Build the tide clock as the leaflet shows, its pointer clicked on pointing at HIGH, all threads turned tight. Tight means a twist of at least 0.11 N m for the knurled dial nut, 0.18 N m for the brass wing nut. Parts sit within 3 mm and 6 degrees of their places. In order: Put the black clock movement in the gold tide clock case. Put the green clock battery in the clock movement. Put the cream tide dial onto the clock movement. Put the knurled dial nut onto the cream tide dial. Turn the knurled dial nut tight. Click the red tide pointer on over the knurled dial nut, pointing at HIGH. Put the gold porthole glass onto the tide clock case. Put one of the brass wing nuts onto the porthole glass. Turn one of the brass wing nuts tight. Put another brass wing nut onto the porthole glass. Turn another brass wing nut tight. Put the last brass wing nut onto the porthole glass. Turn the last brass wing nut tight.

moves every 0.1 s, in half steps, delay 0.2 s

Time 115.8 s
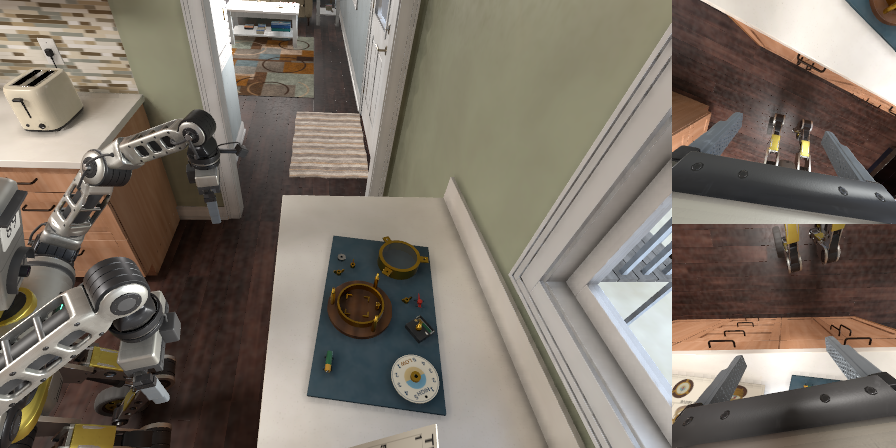C544 R435645314500600500474500597110e382617272 L430644416500600500526500403110e367624423

hold
R500498500 L500498500
R500490500e500490500 L500490500e500490500
R500478500e500476500 L500478500e500476500
R500466500e500464500 L500466500e499464501
R500458500e500460500 L500458500e501460499
R500450500e501458504 L500450500e505458490
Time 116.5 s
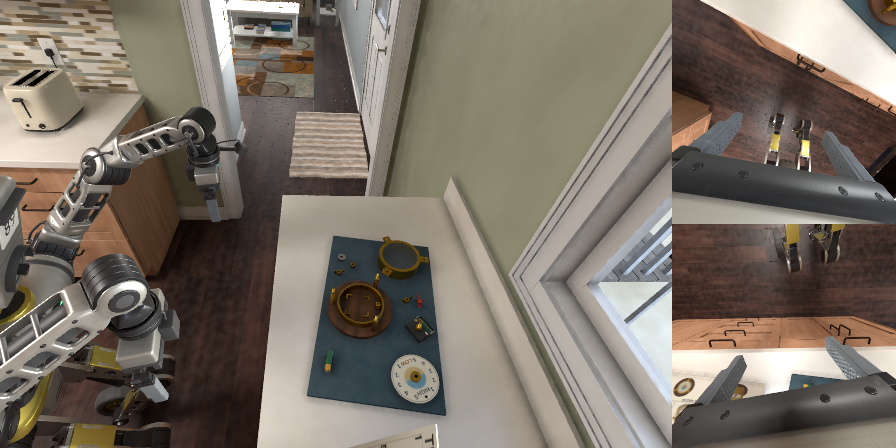C544 R435642314500600500474500597110e382615272 L430642416500600500526500403110e367621422

R500448500e501458504 L500448500e504456480
R500454500e500458503 L500452500e502456487
R500458500e500458500 L500458500e500458497
R500462500e500460497 L500462500e500460508
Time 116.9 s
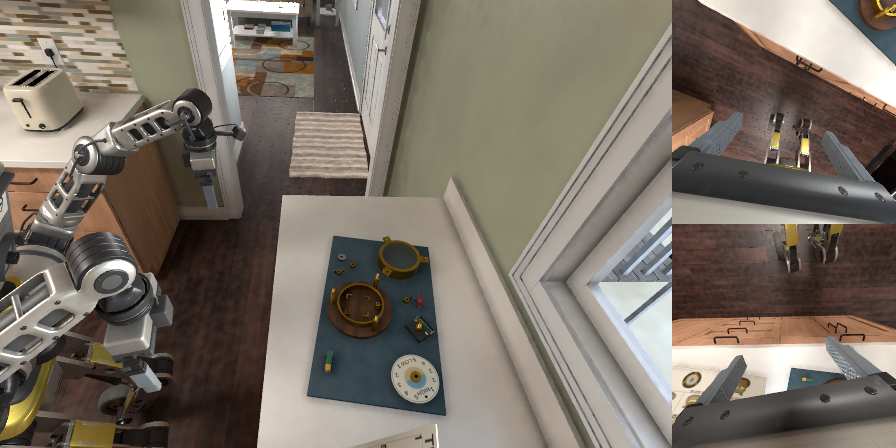C544 R435632314500600500474500597110e383606273 L430632416500600500526500403110e368612420

R500460500e500458497 L500462500e500460506
R500458500e500458500 L500458500e500458497
R500460500e500458500 L501458499e500458500
R500460500e500458500 L500458500e500458503
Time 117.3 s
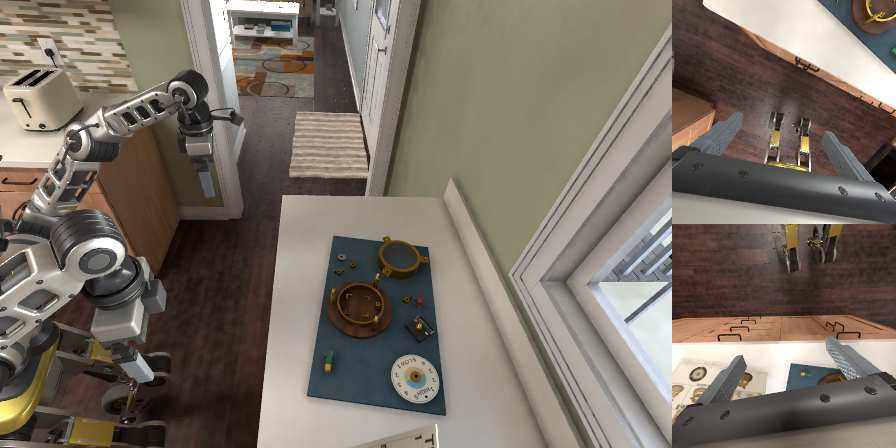C544 R435623314500600500474500597110e383597273 L430623416500600500526500403110e368603421

R500458500e500458500 L501458501e500458500
R500456500e500458500 L500458500e500456497
R500458500e500458500 L499458499e499458499
R500460500e500460500 L500458500e500460500
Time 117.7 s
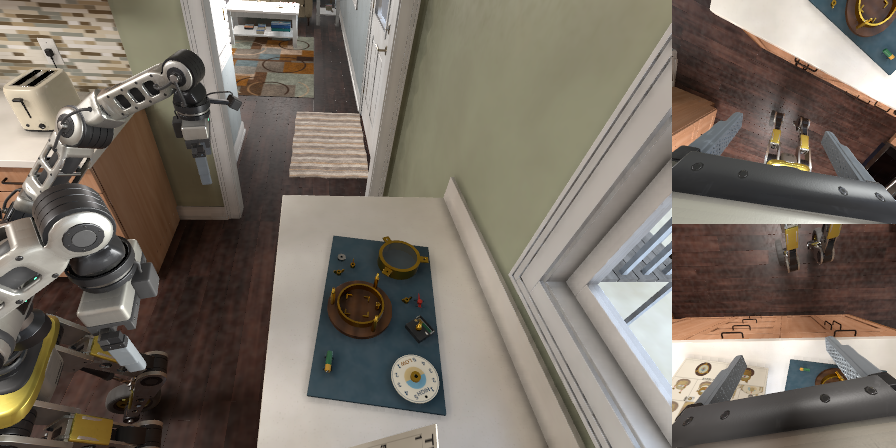C544 R435614314500600500474500597110e383588273 L430613416500600500526500403110e368594420

R500458500e500458500 L501458501e501458499
R500458500e500458500 L500460500e501458501
R500460500e500458500 L500462500e500460506
R500460500e500458500 L500460500e500460506
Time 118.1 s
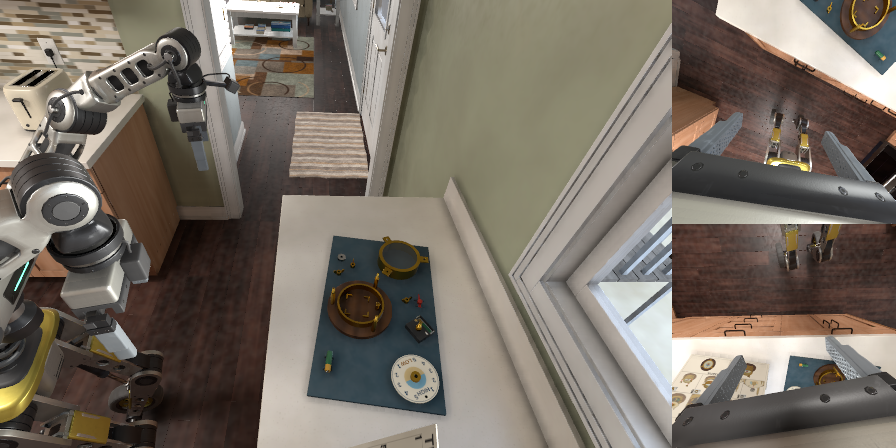C544 R435605314500600500474500597110e383579273 L430604416500600500526500403110e368585420

R500462500e500458497 L500462500e500460508
R500468500e499460496 L500468500e496460514
R500478500e499468496 L500478500e495468513
R500488500e500484497 L500488500e497482506
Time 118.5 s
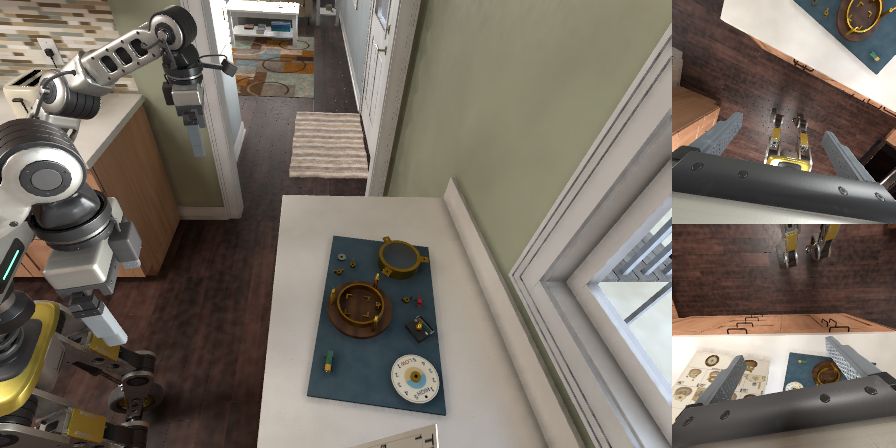C544 R435596314500600500474500597110e383570273 L430596416500600500526500403110e368576421

hold
R500500500
hold
hold
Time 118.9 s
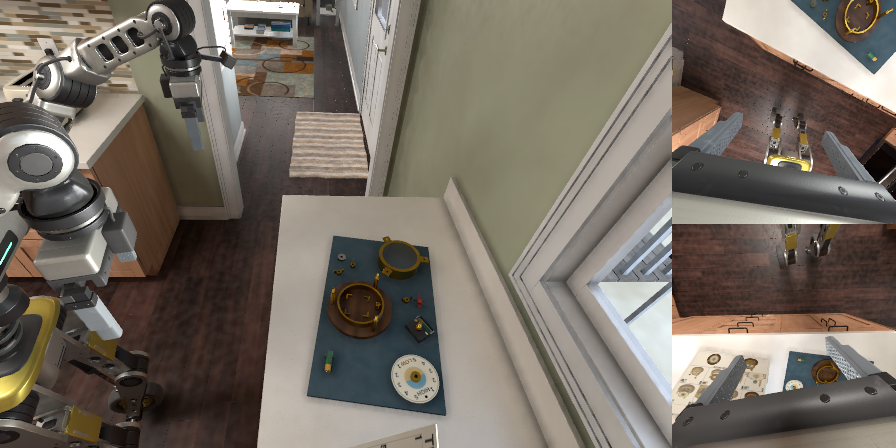C544 R435594314500600500474500597110e382565272 L430593416500600500526500403110e367572423

hold
B503500504
B508500514
B516500527
R504500504 B524501539
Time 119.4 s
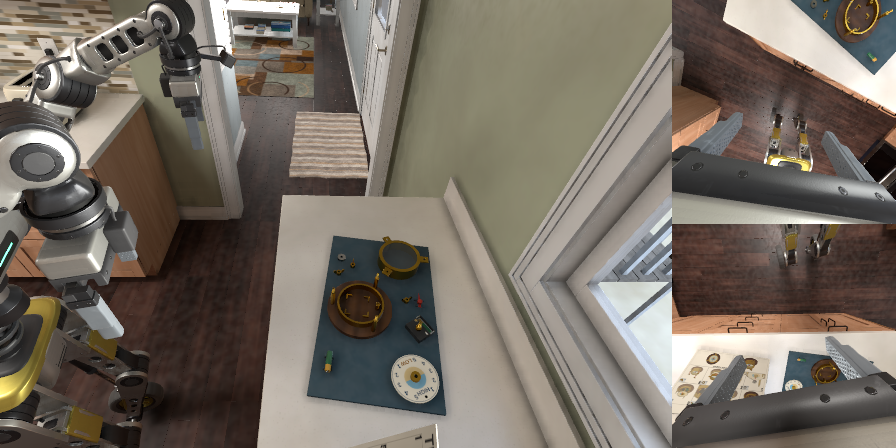C544 R435593315500600500474500596110e383565272 L430593417500600500527500404110e367572423

L503502506 B532502550
B537502559
R501500504 B542502567
L499500501 B545503572
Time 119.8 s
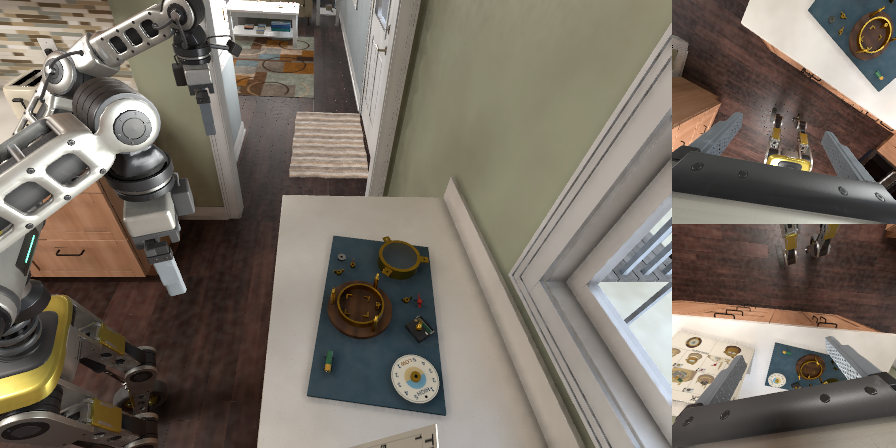C544 R449593333500600500462500592110e400565282 L431593434500600500539500408110e368572430

B547503576
B547504578
R499500501 B547504577
B545503573
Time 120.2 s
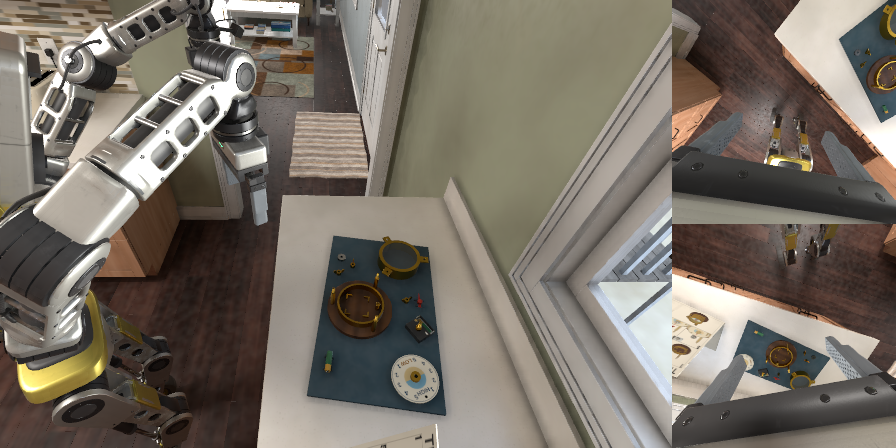C544 R468594369500600500442500582110e430565307 L428593462500600500558500418110e367572445

B542502568
B538502561
B532502552
B525501542
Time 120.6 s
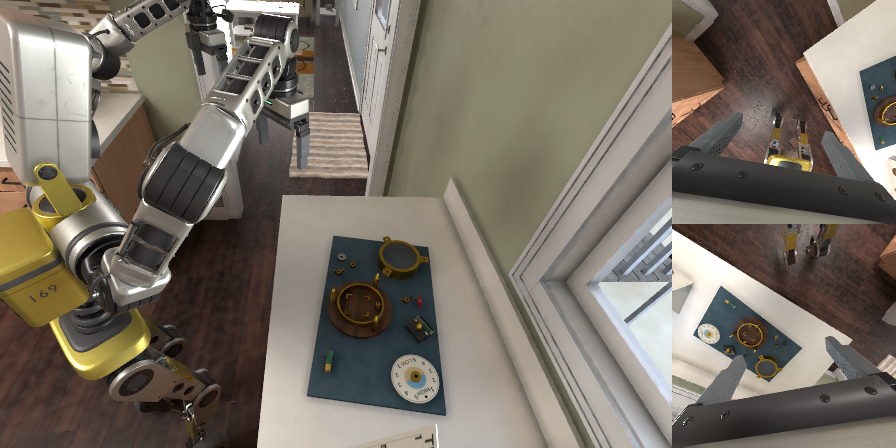C544 R478594406500600500426500568110e454565339 L419593489500600500574500433110e362572459

R499498496 L500498497 B518501530
B511500517
R500500494 L503498494 B507500504
R502500496 B513500492
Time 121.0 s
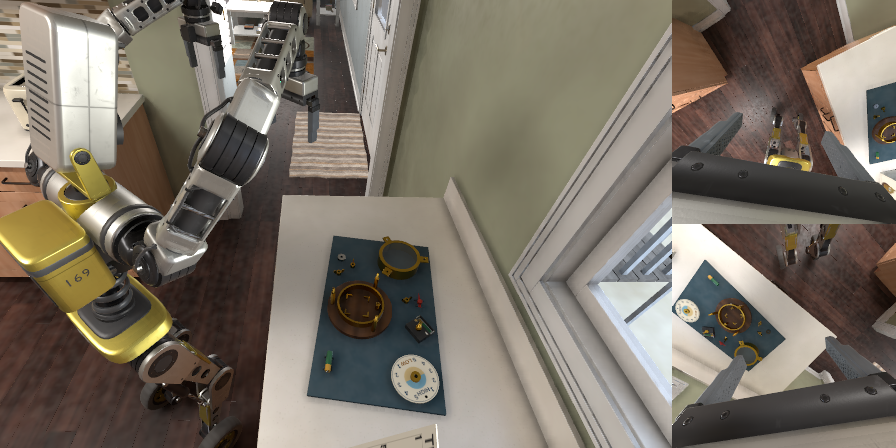C544 R479594426500600500419500559110e465565360 L412593503500600500581500441110e358572467

L501500499 B528499480
B542499472
L508506509 B548499470
B543499474
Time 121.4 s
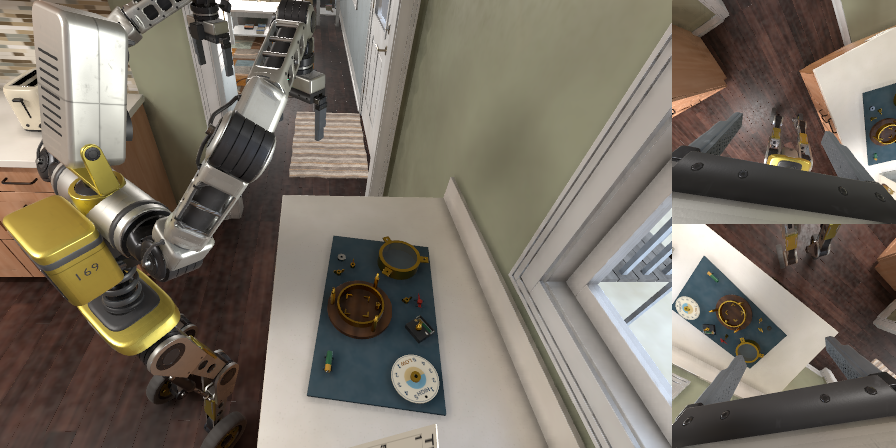C544 R485593428501600501421500562110e468565363 L420592506501600500579500439110e364572472

R496498496 B529499482
hold
R493496495
hold
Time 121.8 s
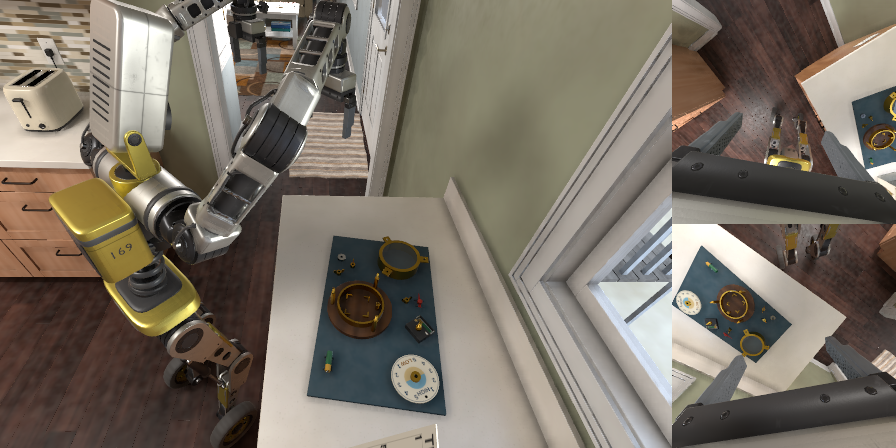C544 R499594434500600500426500567110e478566369 L440593517500600500575500433110e382572486

hold
hold
hold
hold
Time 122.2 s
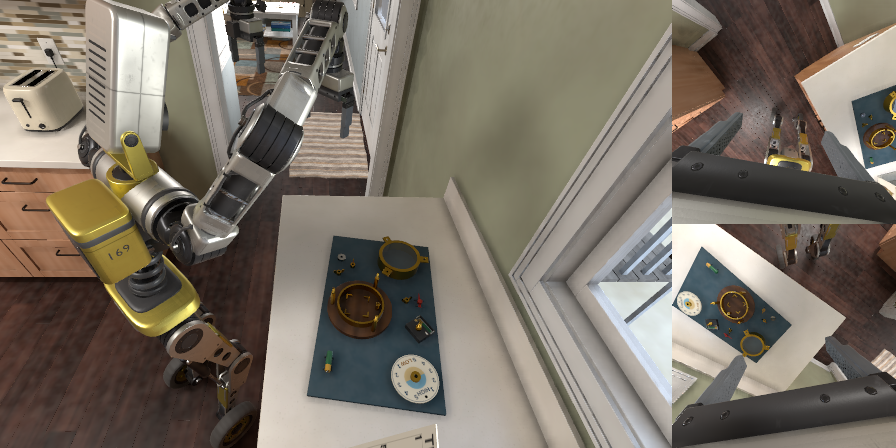C544 R498594433500600500425500567110e477565369 L438593516500600500575500434110e382572486

hold
hold
hold
hold
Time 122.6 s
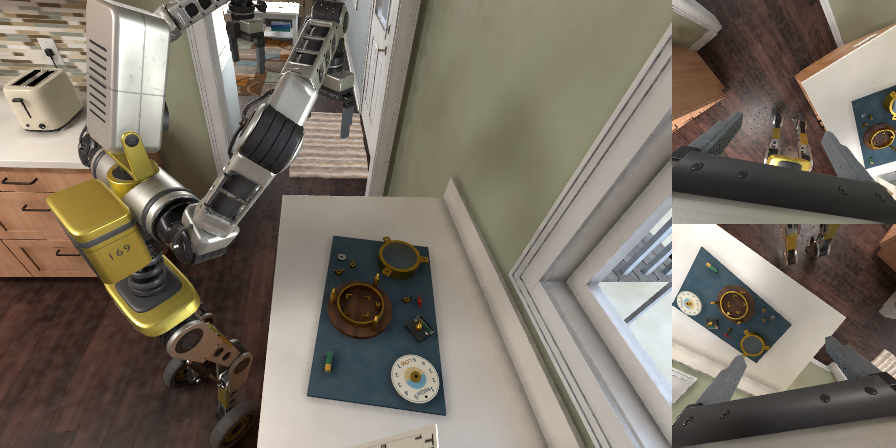C544 R498594433500600500425500567110e478566369 L438593516500600500575500434110e382572486

R504502499500504500500
R511506501501512501500
R521512500503520503500e517512498
R530516500503528503500e526518496
R538520498504536502500e530522494
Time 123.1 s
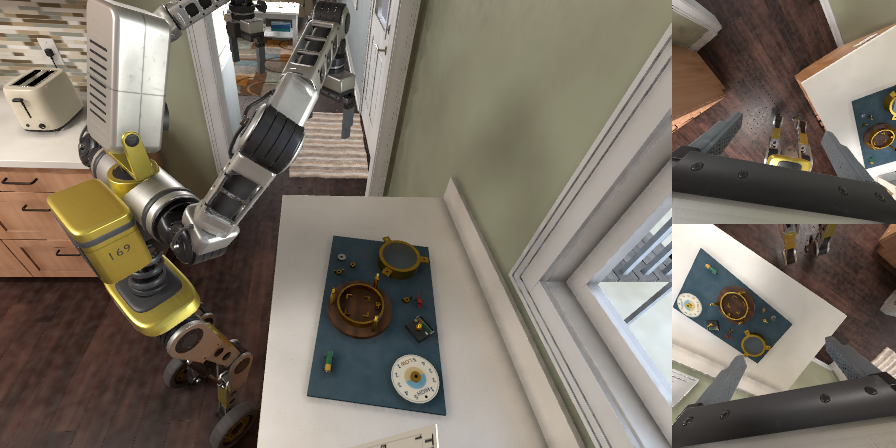C544 R499594433500600501428499569110e478566369 L438593516500600500575500434110e382572486

R544524498506542503500e531526493
R550530495504550504500e536532492
R557536491503558506500e539536492
R563542489504564507500e540542488
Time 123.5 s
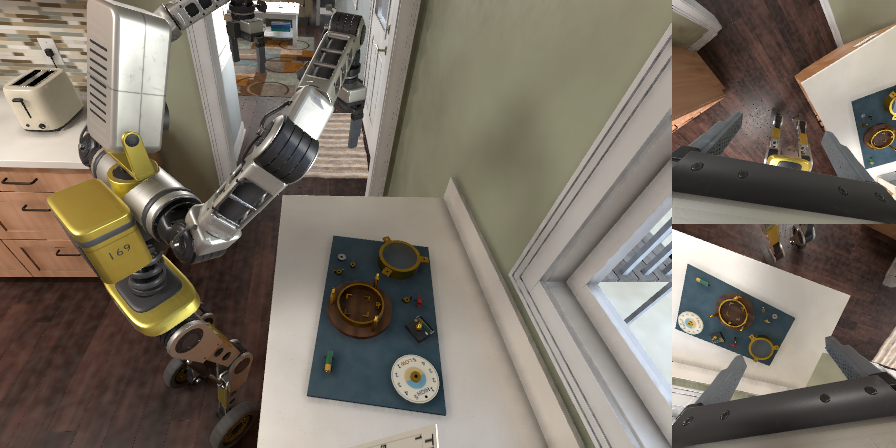C544 R506598433498600504448496585110e484570368 L438593516500600500575500434110e382572486

R570548485504570507500e540546485
R573554479504576507500e541550482
R575560472502582509500e539554478
R577566465501588510500e537558475
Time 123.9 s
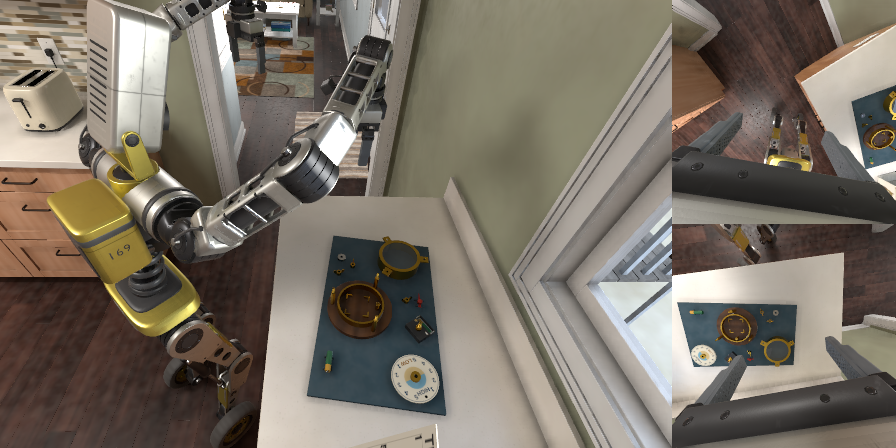C544 R520607430496600508493492599110e493579366 L438593516500600500575500434110e382572486

R578570458501590510500e532558473
R578574449498592510500e527560470
R574576441497594511500e523558469
R570578434495596510500e519558464
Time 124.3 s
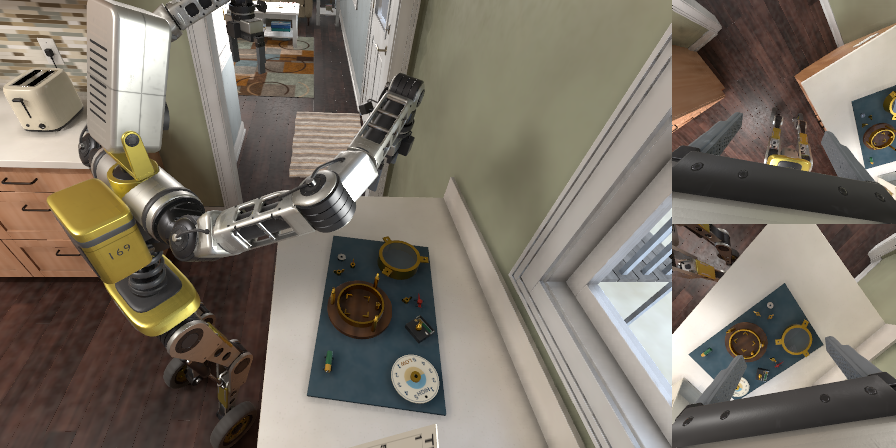C544 R536621423495599512554492584110e500591361 L439593516500600500575500434110e382572486

R564578428494596508500e515558462
R559578422494592508500e509554462
R552574418493590507500e503548462
R547570414491586505500e499544463
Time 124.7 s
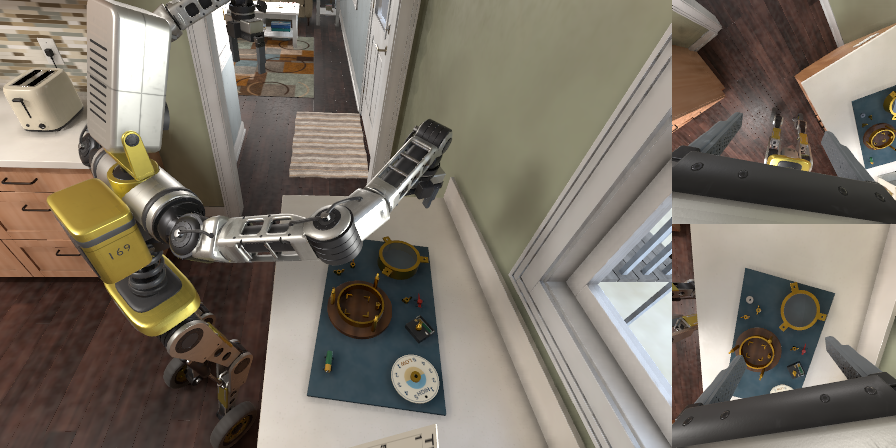C544 R551638409496599512596500529110e504604353 L439593516500600500575500434110e382572486

R538564414491580505500e496538466
R530558416491574502500e495538464
R525552421490568501500
R520544427492560500500
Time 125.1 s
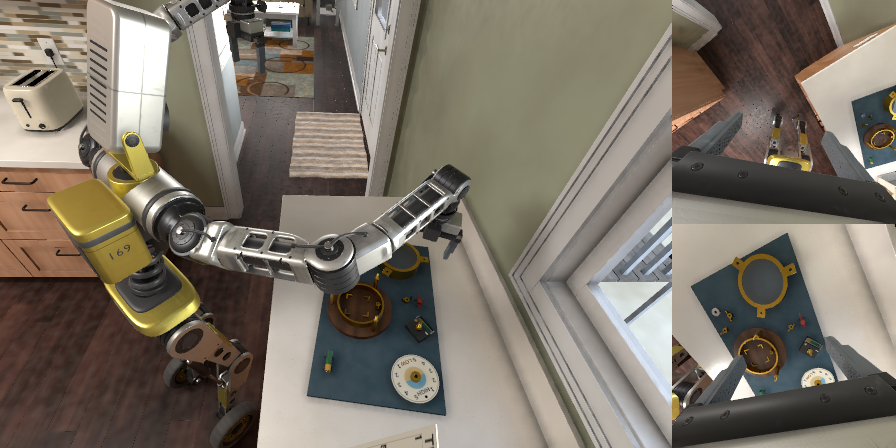C544 R561653391498600509594505466110e505613346 L439593516500600500575500434110e382572486

R514536436493550501500
R508528447493540501500
R505522458494532500500
R504516472496522498500
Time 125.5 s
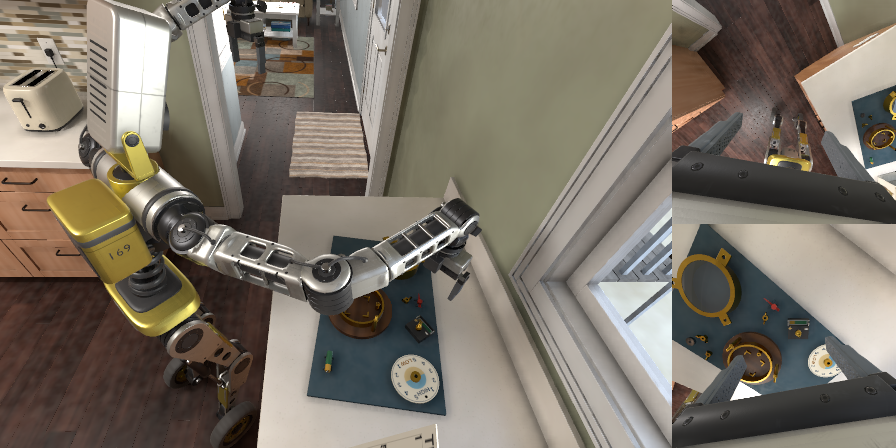C544 R565663375499600503569503428110e503619339 L439593516500600500575500434110e382572486

R502508485497512500500
R500502494
R500500500500500500500
R500500500
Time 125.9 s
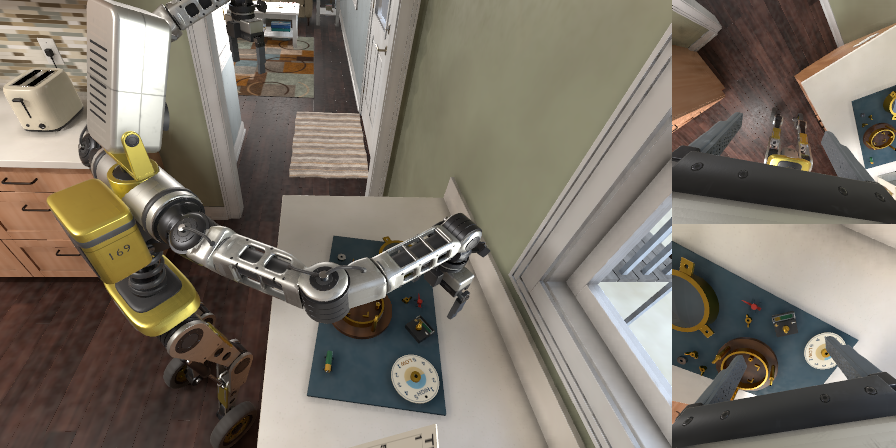C544 R566666368500600500555500417110e502620337 L439593516500600500575500434110e382572486

hold
R500504500500500500466
R500518500
R500538500
R500562500
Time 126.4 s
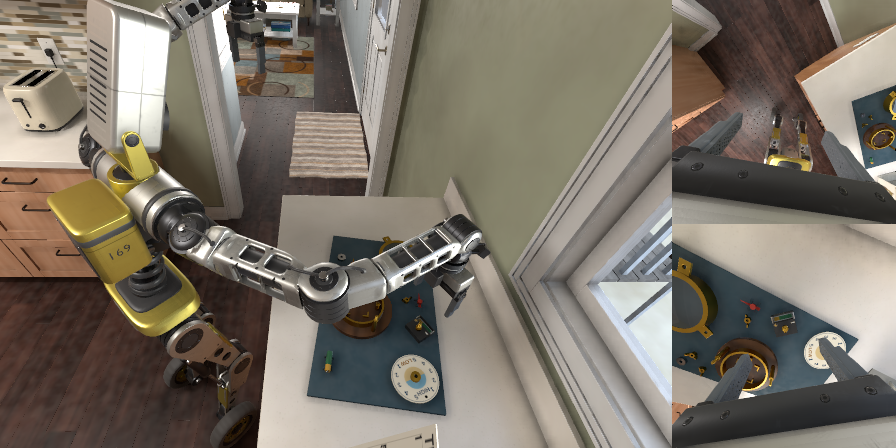C544 R566667368500600500555500416078e502621337 L438593516500600500575500434110e382572486

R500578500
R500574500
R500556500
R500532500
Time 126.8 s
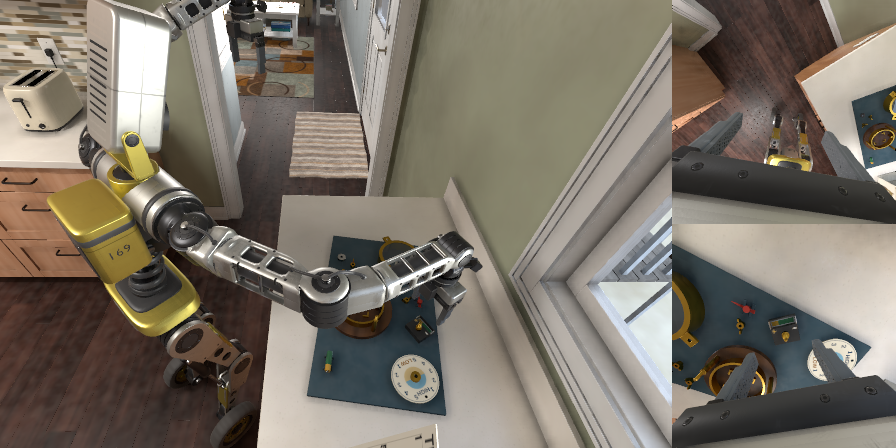C544 R566681368500600500555500416076e502623336 L439593516500600500575500434110e382572486

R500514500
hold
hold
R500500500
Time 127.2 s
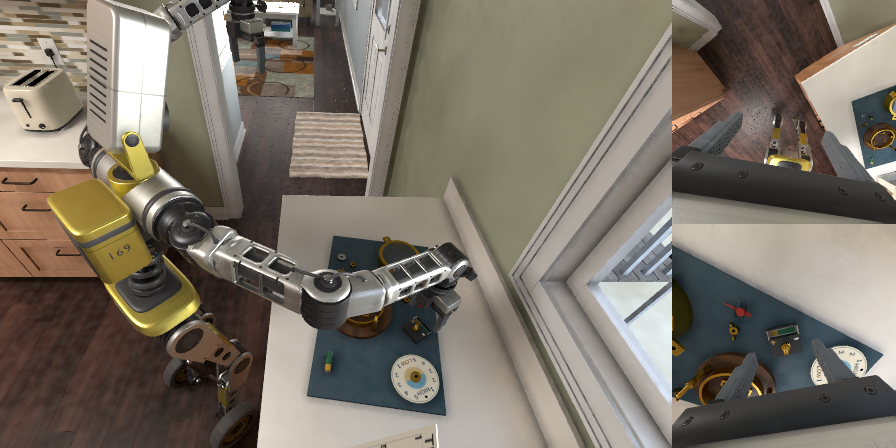C544 R566687368500600500555500416076e502625336 L439593516500600500575500434110e382572486

hold
hold
R490500495500498500500
R481500491
R472500487500498500500
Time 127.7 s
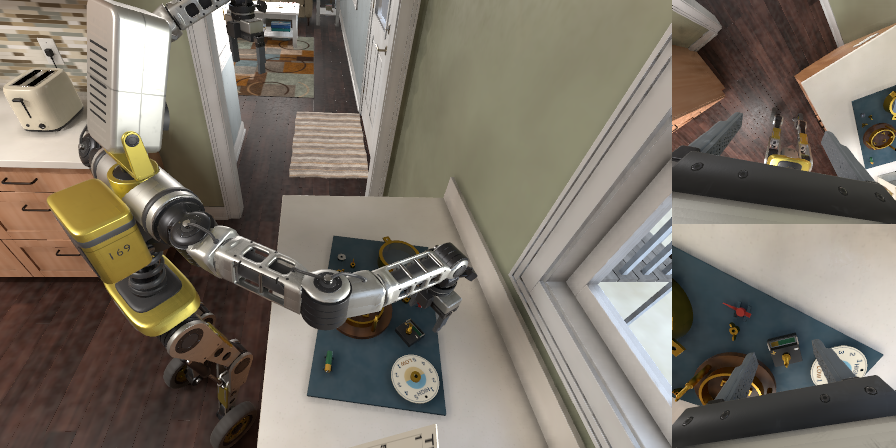C544 R566687368500600500555500417076e502625336 L439593516500600500575500434110e382572486

R471500486500498500500
R481500491500498500500
R490500495
R496500498
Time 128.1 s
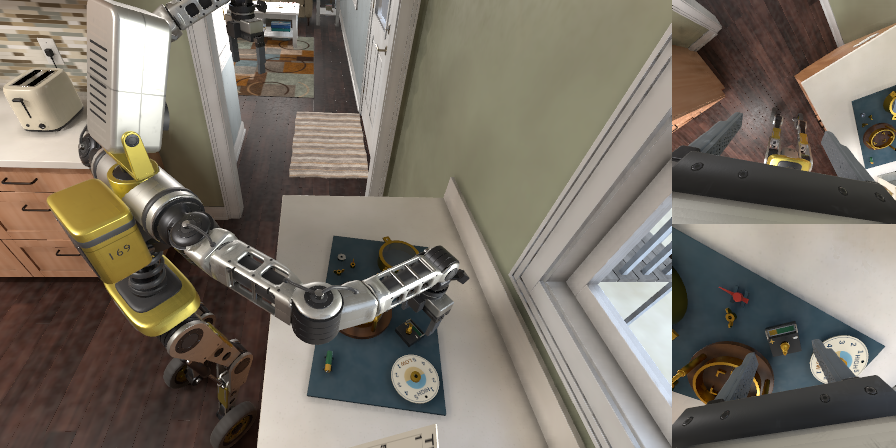C544 R561687365500600500556500417076e498626330 L438593516500600500575500434110e382572486

hold
hold
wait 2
R500522500500498500500
R497544500
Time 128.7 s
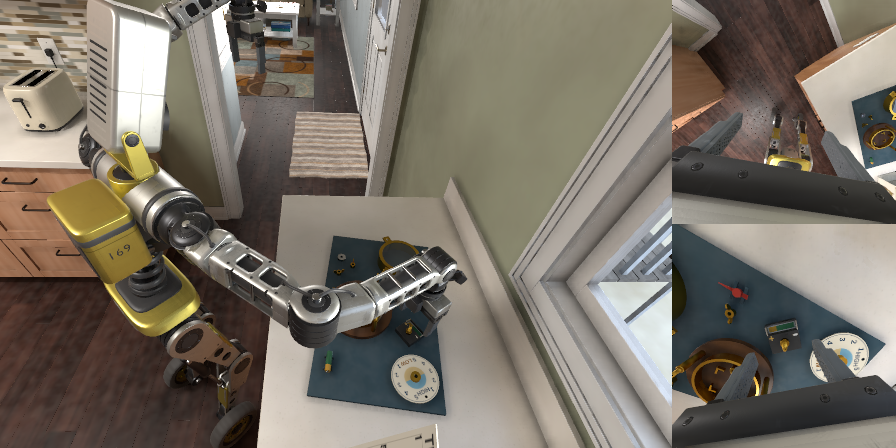C544 R560687365500600500557500418076e497627329 L439593516500600500575500434110e382572486

R499558499
R500558500
R500548500
R500534500
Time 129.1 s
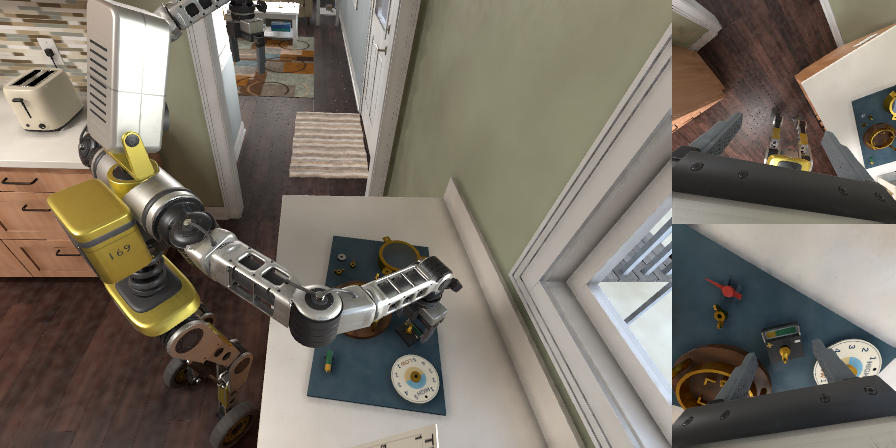C544 R560696365500600500557500418076e498627330 L439593516500600500575500434110e382572486

R500520500
R500510500
hold
hold
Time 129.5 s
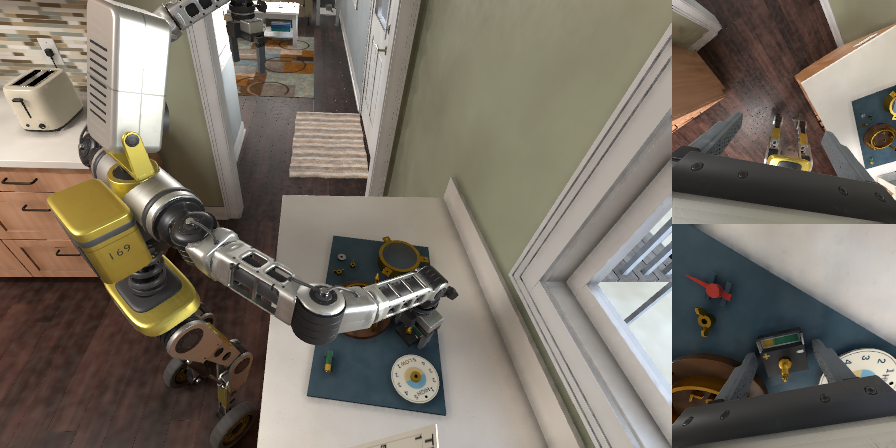C544 R560703365500600500557500418076e499628331 L439593516500600500575500434110e382572486

R500500500500500500469
hold
hold
hold
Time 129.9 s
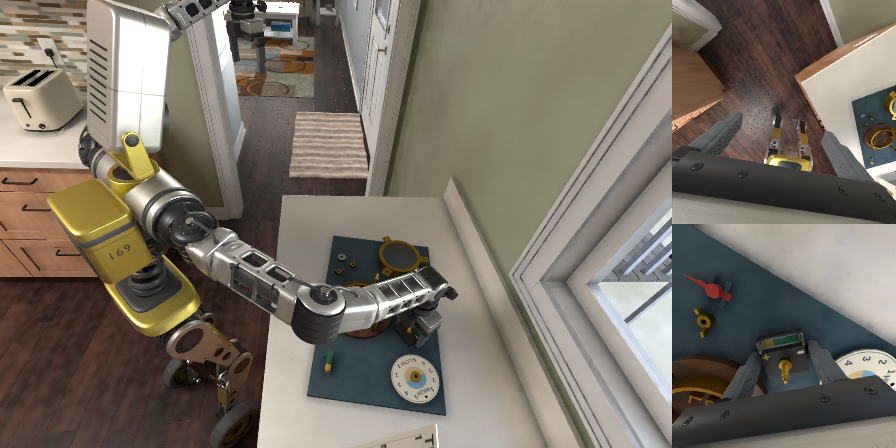C544 R560703365500600500557500418055e499628331 L439593516500600500575500434110e382572486

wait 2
R500484500
R499464501500492500500
R493438504500464500500
R484422506500432500500
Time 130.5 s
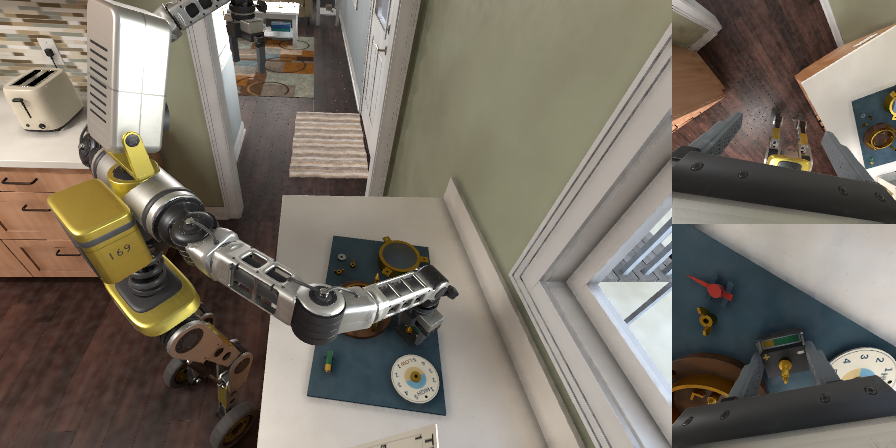C544 R560701365500600500558500418055e499628331 L439593516500600500575500434110e382572486

R472420514500408500500
R459428521500396500500
R448440526500392500500
R439452531499392501500
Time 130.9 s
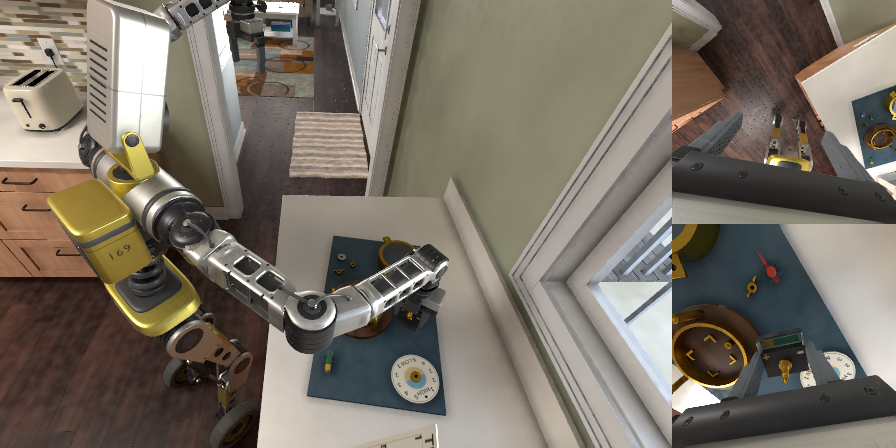C544 R555685367501600500591499460055e496628327 L439593516500600500575500434110e382572486

R432464535499392501500
R427476536500390503500
R425490536500390503500
R427508536500390503500e489508491
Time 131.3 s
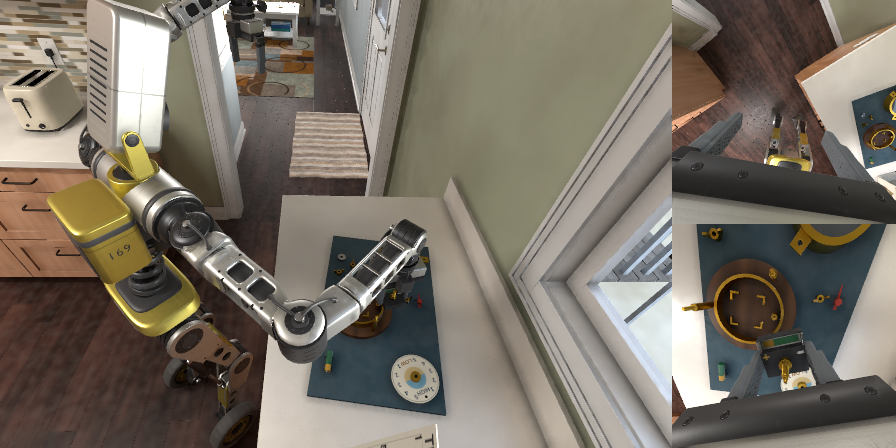C544 R542675374501600500593499538055e492628323 L439593516500600500575500434110e382572486

R438536532500392503500e490510492
R452560525501398501500e493508495
R472576514501426501500e494502497
R488578505500460500500e499502501
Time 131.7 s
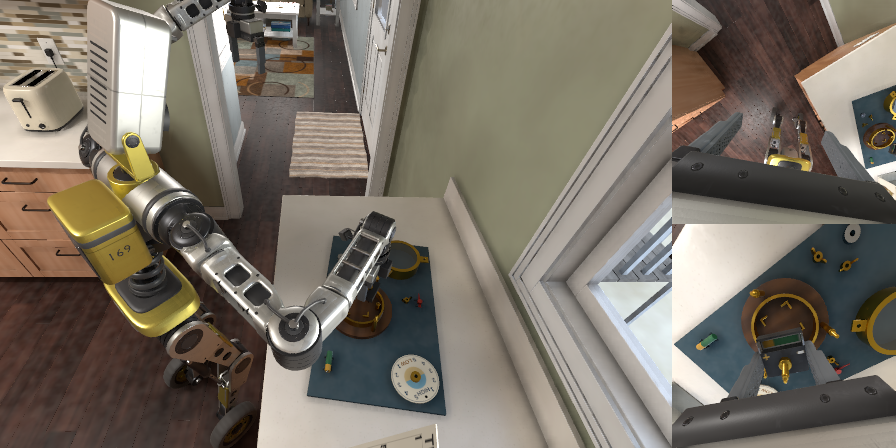C544 R528680381500600500536500593055e490630320 L438593516500600500575500433110e383573486

R497552503500484500500
R500520500
R500504500
hold
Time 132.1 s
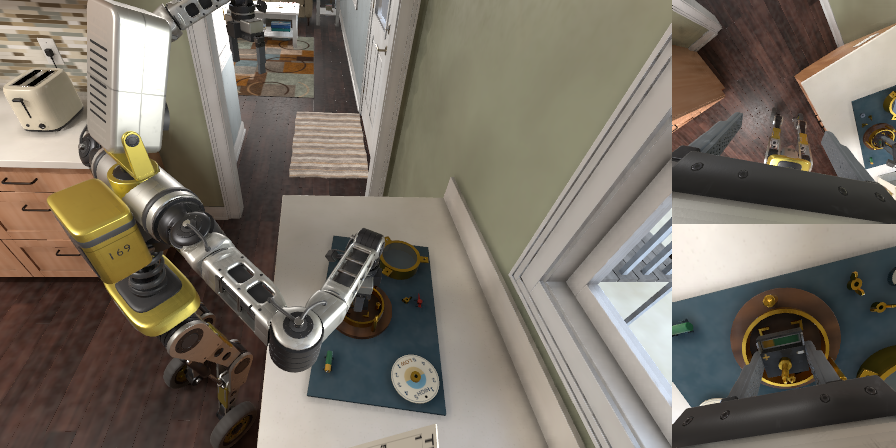C544 R525693382500600500510500600055e490630320 L439593516500600500575500434110e382572486

R500500500
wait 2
R500512500
R503522500500502500500
R503524500
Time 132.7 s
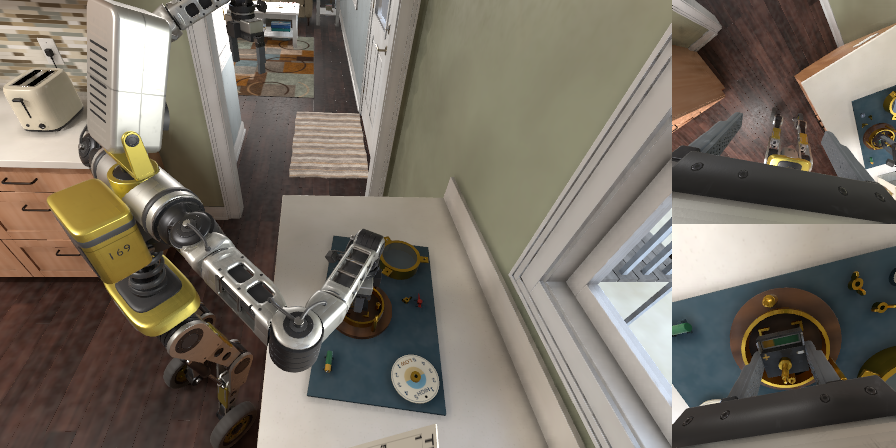C544 R525693382500600500510500600055e490630320 L439593516500600500575500434110e382572486

R501522501
R500518500
R500516500
hold
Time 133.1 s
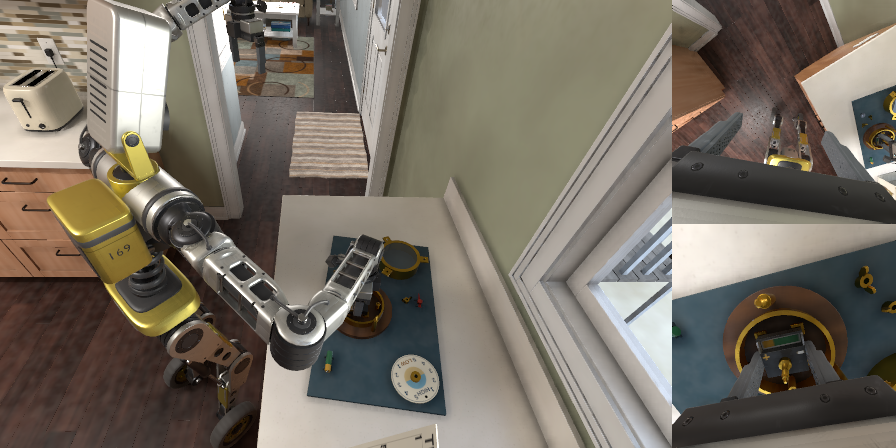C544 R526698383500600500511500599055e491630321 L439593516500600500575500434110e382572486

hold
R500502500
hold
hold
R500502500500500500511
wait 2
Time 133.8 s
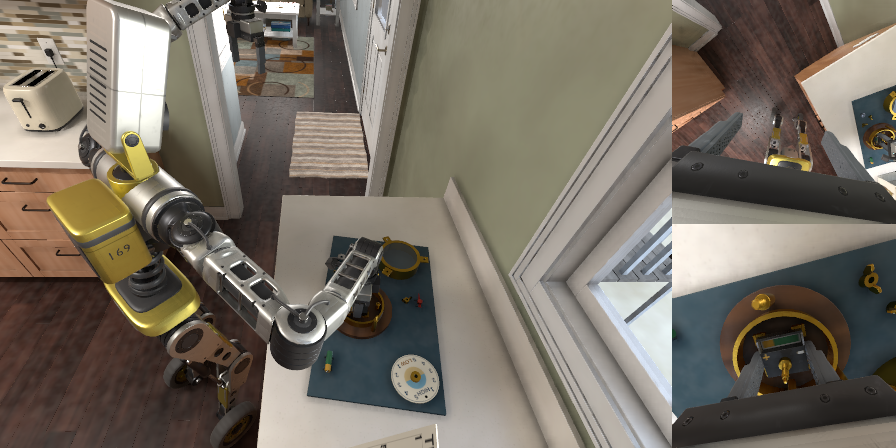C544 R526700382500600500511500599055e491630321 L438593516500600500575500434110e382572486

hold
hold
hold
R500480500
R499458499
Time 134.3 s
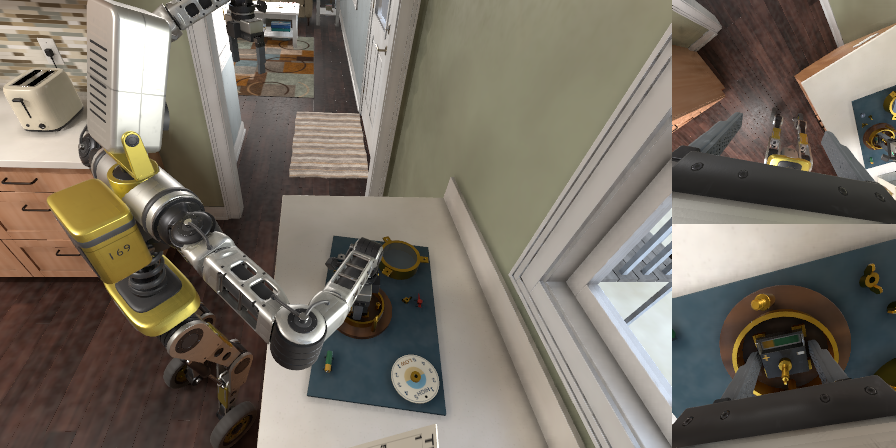C544 R526700382500600500511500599066e491630321 L438593516500600500575500434110e382572486

R496430493
R490418480
R473442443e451524458
R458480409e421540440
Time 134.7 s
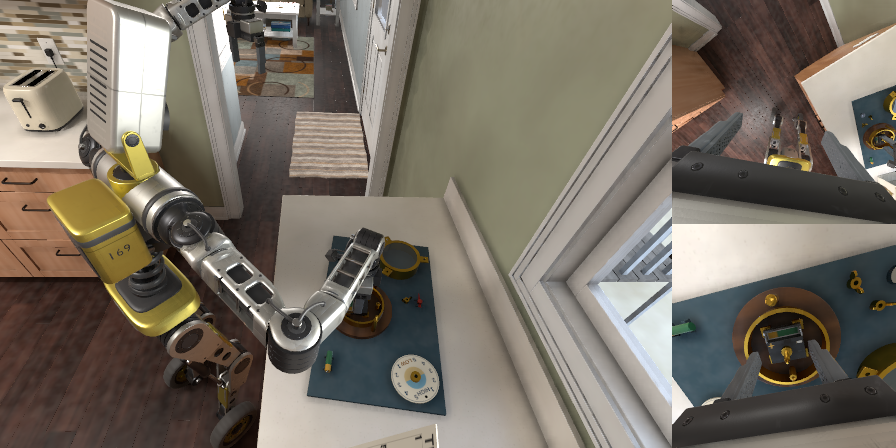C544 R525689381500600500511500599066e489630319 L439593516500600500575500434110e382572486

R449504393
R446512390
R447516391e384528449
R451524399e389510461
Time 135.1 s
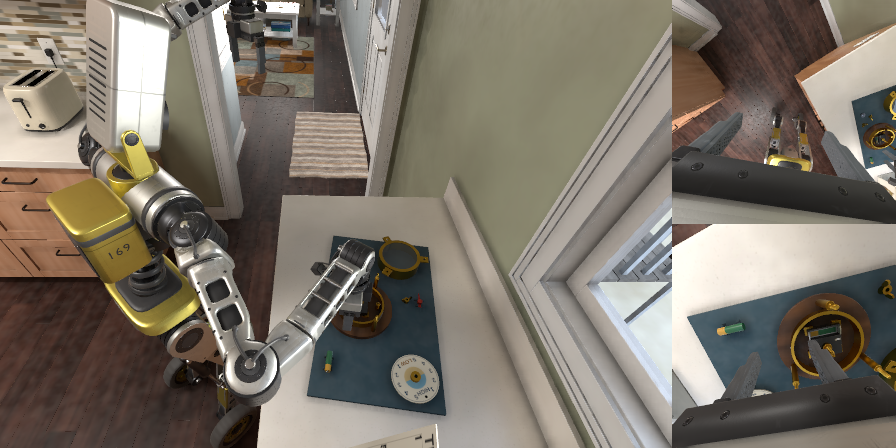C544 R516685363500600500511500599066e474637308 L439593515500600500575500434110e382572487

R464542427e416492473
R479552459e453488486
R492540483
R497518494
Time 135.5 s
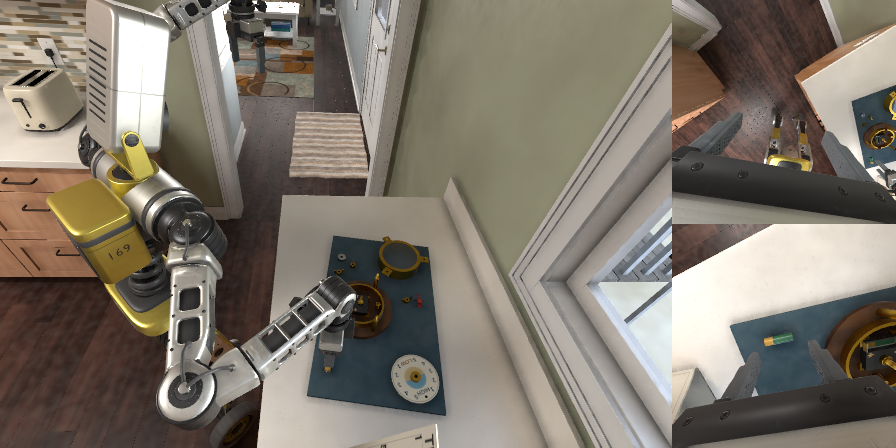C544 R507691344500600500511500599066e451639300 L438593516500600500575500434110e382572486

R500506500
R500502500
hold
hold
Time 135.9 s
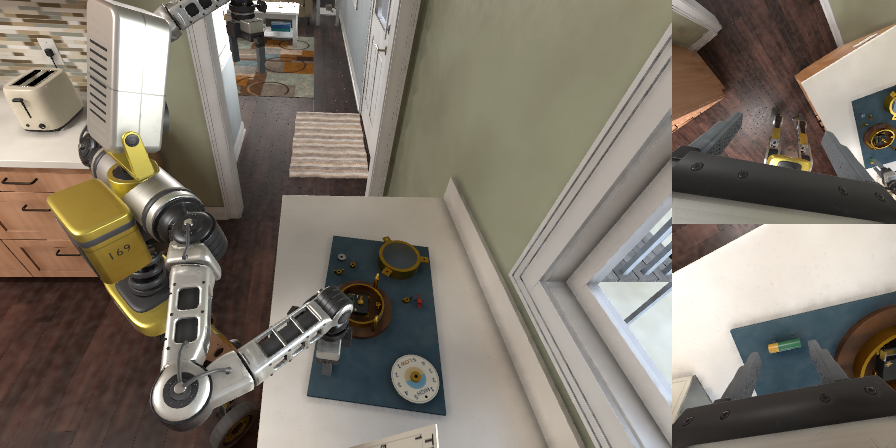C544 R506695343500600500511500599066e449639299 L438593516500600500575500434110e382572486

R501510501
R501518501
R501520501
R500518500
R500514500
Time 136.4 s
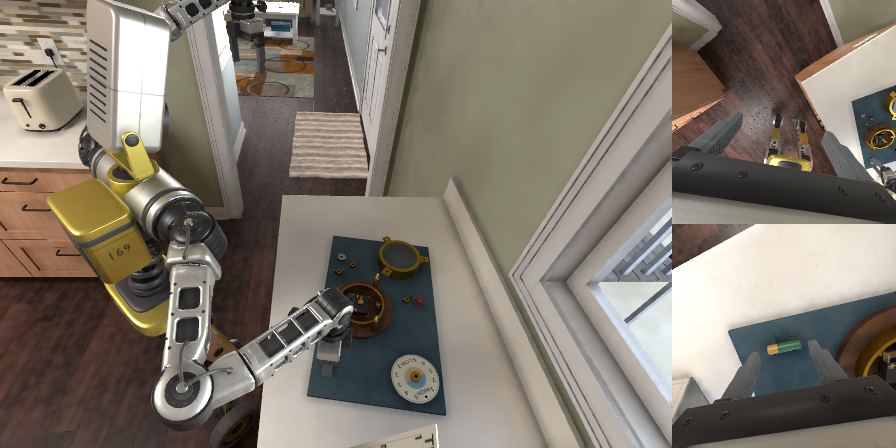C544 R506697343500600500511500599066e449639299 L439593516500600500575500434110e382572486

R500508500
hold
R500502500
R500502500500500500472
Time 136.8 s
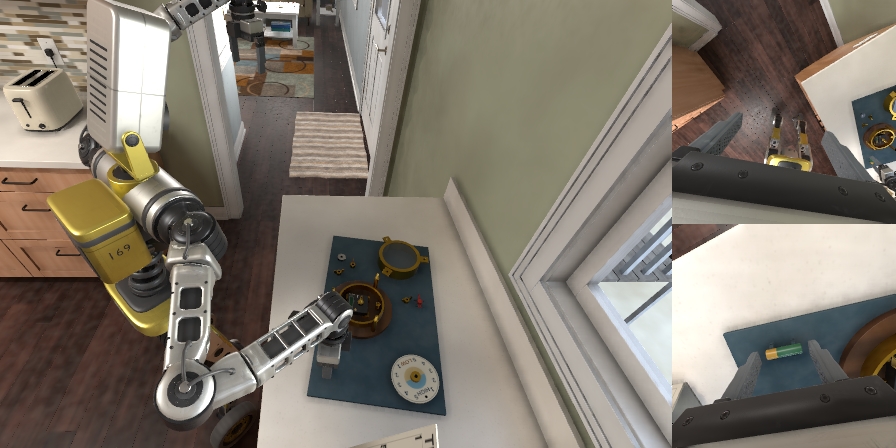C544 R506700343500600500511500599066e450638299 L439593516500600500575500434110e382572486

hold
hold
hold
hold
